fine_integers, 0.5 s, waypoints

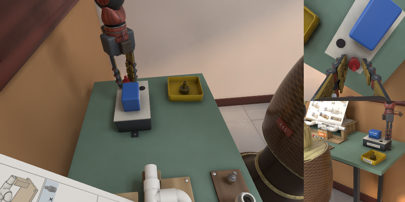R 681 -235 94, 0 0 -100, 84 55 0, 37. Camera 623 277 474, -4 -71 -70, -99 11 -5
68052,-23532,9405,-14922,-27641,-9,3666

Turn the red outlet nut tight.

68071,-23521,9335,-14961,-27626,-15,0
